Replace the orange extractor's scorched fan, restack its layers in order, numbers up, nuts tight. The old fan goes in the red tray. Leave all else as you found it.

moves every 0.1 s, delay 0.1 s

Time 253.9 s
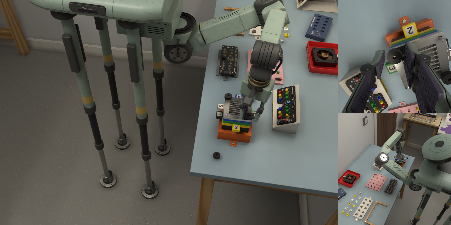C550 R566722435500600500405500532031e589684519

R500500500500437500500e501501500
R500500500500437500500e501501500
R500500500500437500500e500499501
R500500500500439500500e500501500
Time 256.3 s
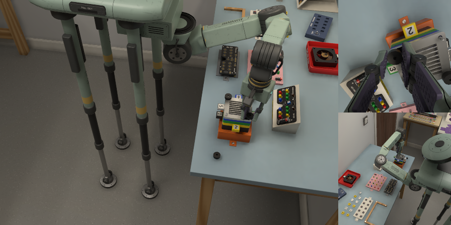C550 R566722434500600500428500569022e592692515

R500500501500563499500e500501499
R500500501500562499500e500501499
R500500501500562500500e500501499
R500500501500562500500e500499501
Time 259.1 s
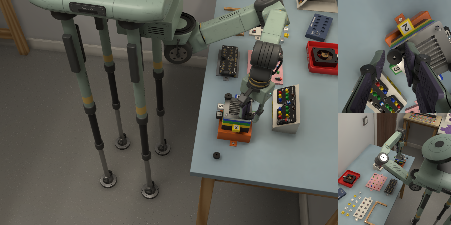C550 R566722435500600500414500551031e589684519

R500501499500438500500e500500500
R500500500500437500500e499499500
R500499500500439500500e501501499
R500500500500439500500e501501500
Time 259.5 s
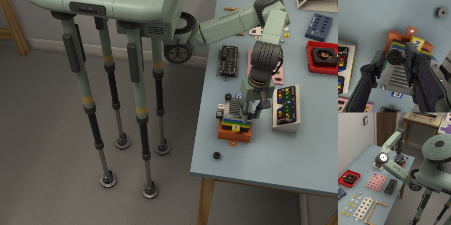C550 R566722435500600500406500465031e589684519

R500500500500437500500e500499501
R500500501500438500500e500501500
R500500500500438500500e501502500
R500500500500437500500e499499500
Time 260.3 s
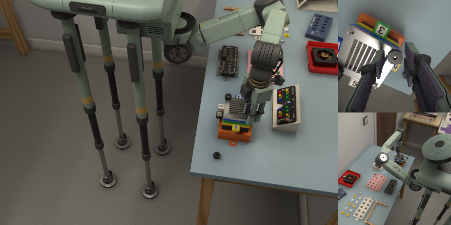C550 R566722435500600500545500411027e589684519

R500500500500558500500e512526488
R500500500500563500500
R499500500500562500500e505513493
R499500500500563500500e500501499
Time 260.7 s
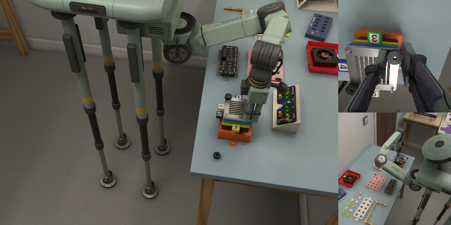C550 R566722435500600500469500405022e593692515

R499500500500563500500e501502500
R499500500500563500500e500500500
R499500500501561500500e499497501
R499500501501561500500e500500500
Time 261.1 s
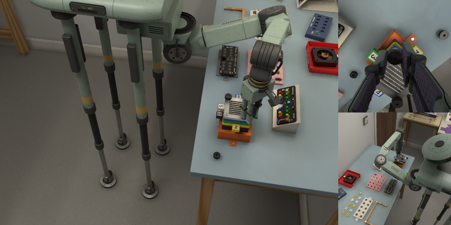C550 R566722434500600500406500466022e592692515

R499500501501562500500e500500500
R499500501501562500500e501503498
R499500501500562500500e500500500
R500500501500562500500e499497501
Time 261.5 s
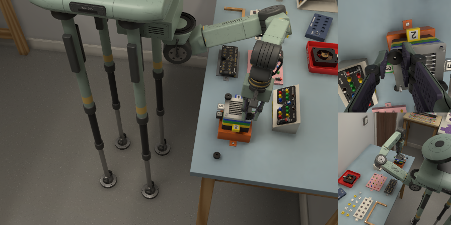C550 R566722434500600500415500552022e593693515

R500500501501562500500e500500499
R500500501501562500500e500499500
R500500501500562500500e499498501
R500500501500562500500e500500500
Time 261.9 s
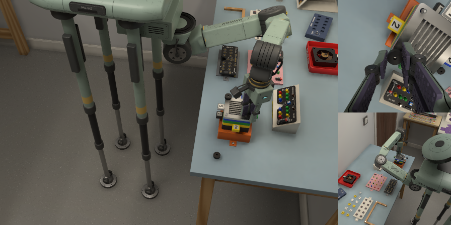C550 R566722434500600500487500599022e593692515

R500500501500563500500e500500501
R500500501500563499500e501503498
R500500501500562499500e500501500
R500500501500561500500e500501499
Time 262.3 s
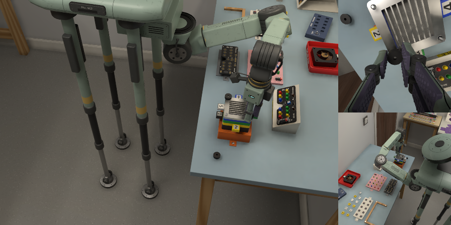C550 R566722435500600500569500572022e593693515

R500500500501563500500e500500499
R500500500501558500500
R500500500500538500500
hold
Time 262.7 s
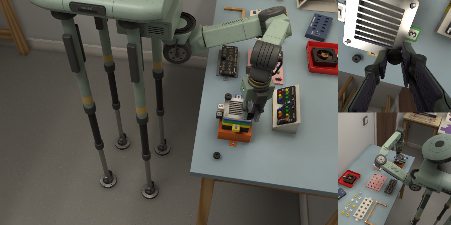C550 R566722435500600500600500497022e594696513

hold
hold
R500500500500511500500
R500500500500519500500
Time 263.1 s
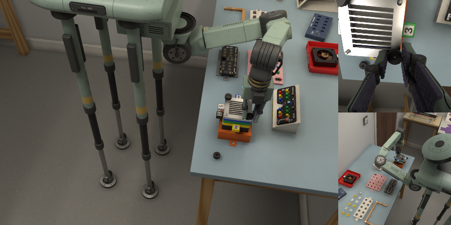C550 R566722435500600500600500490022e594696513

R500500500500515500500
R500500500500507500500
hold
hold
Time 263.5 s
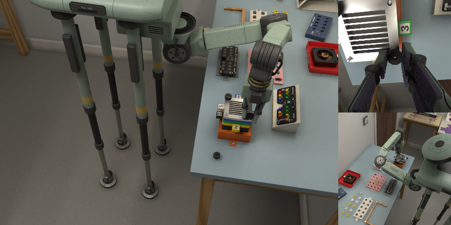C550 R566722435500600500597500474022e594698512

R500500500500501500512
hold
hold
hold
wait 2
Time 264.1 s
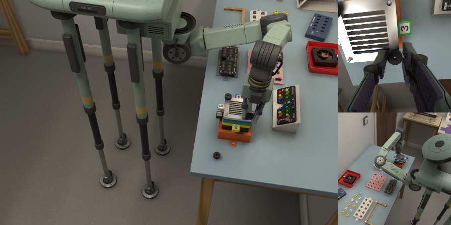C550 R566722435500600500596500473031e594698512

hold
R500499500
R500491500500497500500
R499483499500492500500
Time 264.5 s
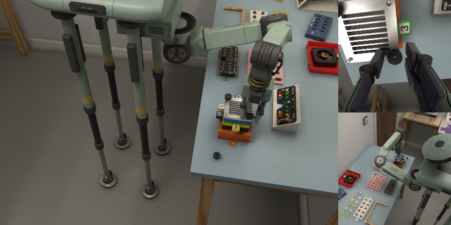C550 R566721435500600500597500474034e594697512

R495480497500476500500e491476500
R491483494500461500500e487470500
R487488490500449500500e485468499
R483495487500446500500e484470497
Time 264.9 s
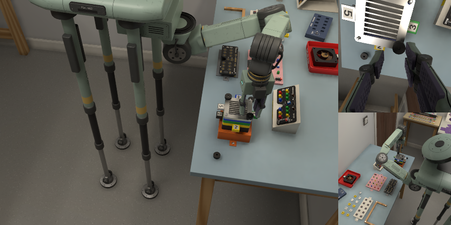C550 R563714432500600500597500524034e589686512

R482502486500444500500e488481492
R481507486500444500500e493493486
R480511485500443500500e497502482
R480514485499444500500e499507480
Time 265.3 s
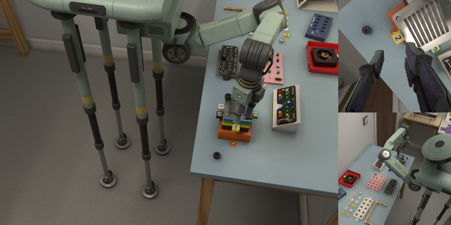C550 R555716426500600501551499586034e586681506

R480518485499444500500e501511480
R480521485500444500500e499507482
R481524485500445500500e499509482
R482528486499444500500e499510483
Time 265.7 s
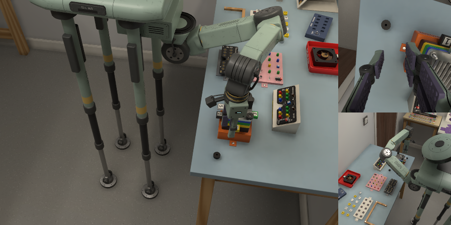C550 R545726419500600501463500593034e585685498

R484534488499445500500e502515485
R487537491499450500500e502513488
R492534494500462500500e504515491
R496525497500476501500e506518494
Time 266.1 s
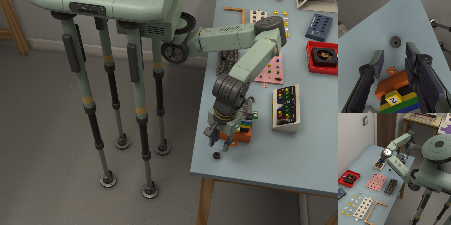C550 R541739416501600501418500557034e586690493

R499513499499489501500e505514497
R500505500499496500500
hold
hold
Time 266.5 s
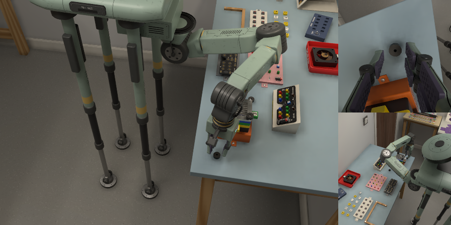C550 R541743415500600500412500548034e587694492

R500508500
R499515500
R499518500
R500515500500500500484
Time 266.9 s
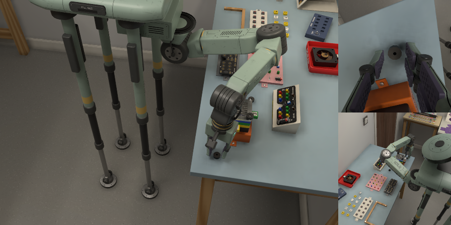C550 R541748415500600500412500548034e588696492

R500510500
hold
hold
hold
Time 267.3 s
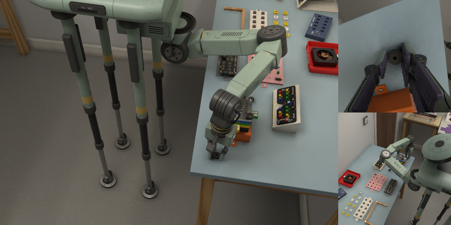C550 R541750415500600500412500548022e588697492

hold
R500500500500500500494
hold
R500498500
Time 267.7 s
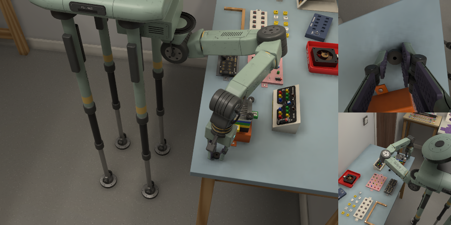C550 R541750415500600500412500548022e588697492

R500487501500496500500
R501474502500489500500
R502459505500475500500
R503449508500462500500e493478508
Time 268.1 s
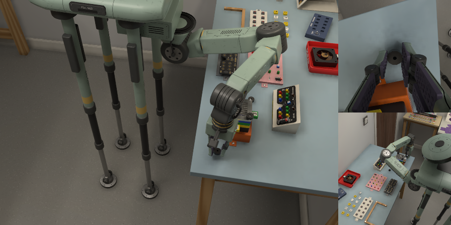C550 R541741416500600500405500532022e587691494

R504449513500451500500e494478512
R505459516501447500500e497485513
R506467518501444500500e498486516
R506474519500443500500e500490517
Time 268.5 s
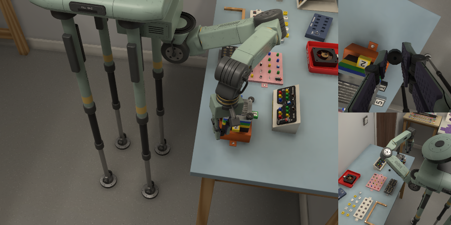C550 R543722422500600500408500460022e585684499

R507480520500442500500e501492519
R507486520500444500500e502496518
R507491519501443500500e503498517
R506495518501443501500e504499517
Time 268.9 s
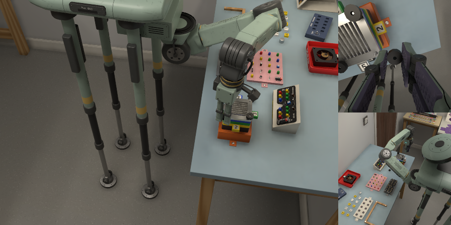C550 R546715431500600500468500405022e586681507

R506500517500442500500e502496520
R505504515500445500500e501496520
R503508511500455500500e502501513
R502510505500470500500e502501508
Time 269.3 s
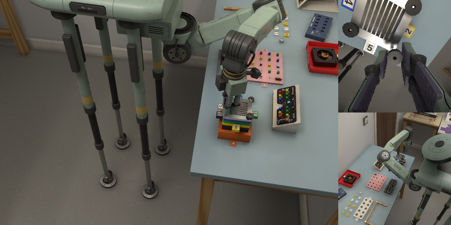C550 R548717437500600500542500409022e587681515

R501507502501484500500e500499504
hold
R500500500
hold
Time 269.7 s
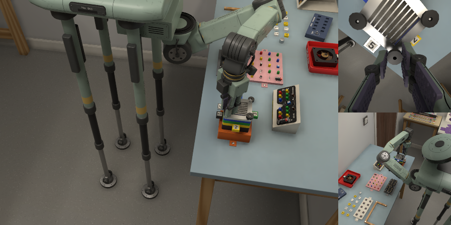C550 R548718438500600501555500416022e586680516

R500501500500498500500
R500502500499487500500
R500503500499477500500
R500503500500482500500
R499504500500493500500
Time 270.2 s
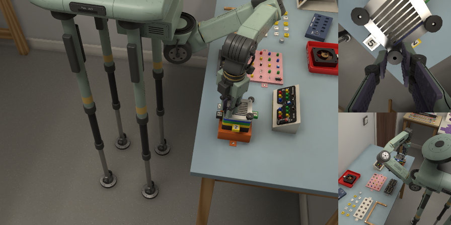C550 R548719438500600500572500431022e585677518

R500504500
R500504500
hold
hold
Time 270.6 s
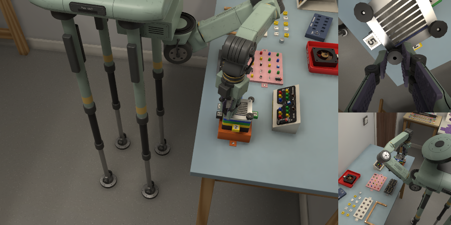C550 R548721438500600500573500432022e585677518

hold
R500501500
R500503500500504500500
R500503500500525500500e510517493
R500501500500547501500
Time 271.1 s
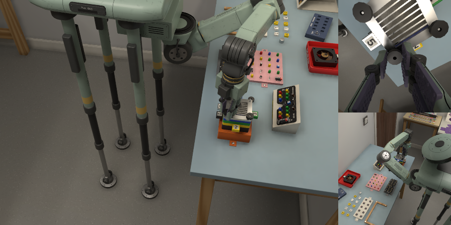C550 R548722438500600500569500427022e586680517

R500500500500559500500
R500500500500562500500e513532481
R500500500500563500500e509523486
R500500500500561500500e504511494
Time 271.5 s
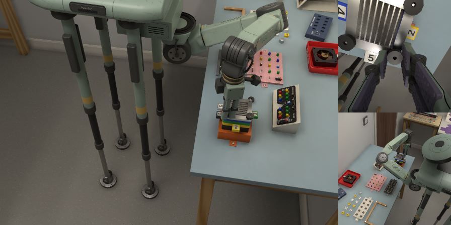C550 R548722438500600500491500400022e592692510

R500500500500562500500e501505497
R500500500500562500500e500501499
R500500500500562500500e499496502
R500500500500561500500e499498501
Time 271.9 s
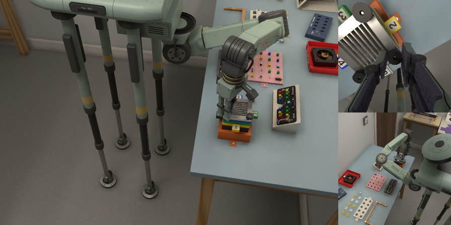C550 R548722438500600500417500444022e592692510

R500500500500563500500e500502498
R500500500500563500500e500501499
R500500500500563500500e499496501
R500500500500562499500e499498500
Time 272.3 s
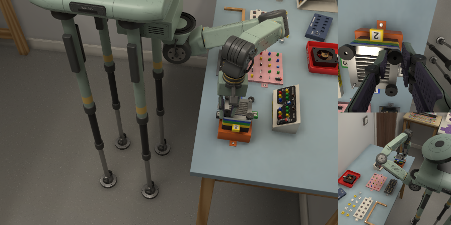C550 R548722438500600500405500530022e592692510

R500500500500562499500e500502498
R500500500500562500500e500501499
R500500500500563500500e500500500
R500500500500562500500e500499500
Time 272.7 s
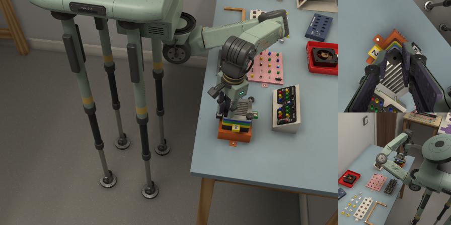C550 R548722438500600500464500593022e592692510

R500500500500563500500e500500500
R500500500500563500500e499498501
R500500501500563500500e500500500
R500500501500562500500e500500500
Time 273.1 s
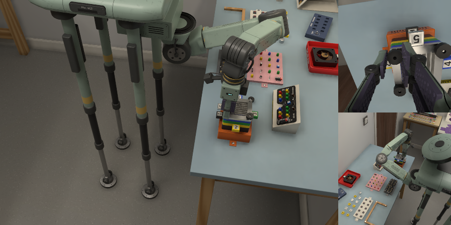C550 R548722438500600500560500580022e592692510

R500500500500561500500e500500500
R500500500500562500500e499498500
R500500500500563500500e502507495
R500500500500558500500
